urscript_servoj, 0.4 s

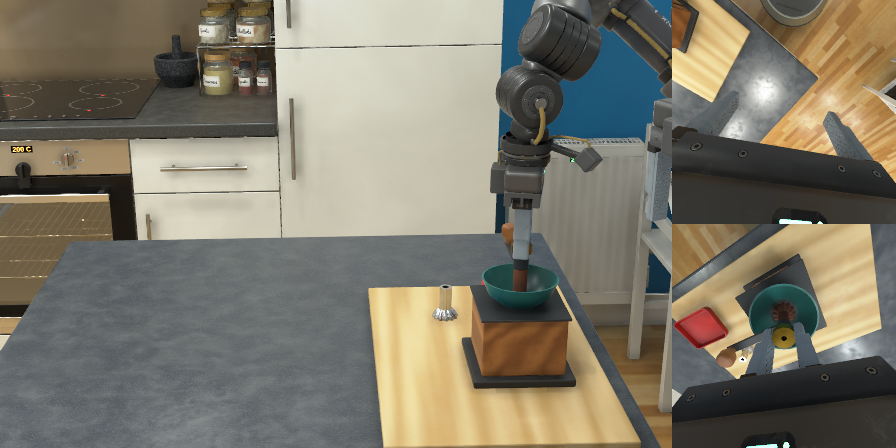R joints -29 138 36 129 -60 29 -158, 406 -341 1104, 0 0 -100, 63 78 0, 26. L joints 159 -5 -138 94 -26 65 -162, 457 26 1259, 0 0 -100, 0 100 0, 110. Torso joints 736. Camera 1205 770 1623, -40 -85 -34, -90 43 -2
servoj([-0.5015, 2.4061, 0.6366, 2.2453, -1.0482, 0.5049, -2.7529]) # right
rq_move(195) # right
servoj([2.7675, -0.0886, -2.4036, 1.6369, -0.4465, 1.1280, -2.8263]) # left
rq_move(0) # left
set_torso([0.736])

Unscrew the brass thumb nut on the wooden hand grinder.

servoj([-0.4965, 2.3996, 0.6365, 2.2490, -1.0471, 0.5002, -2.7528]) # right
rq_move(170) # right
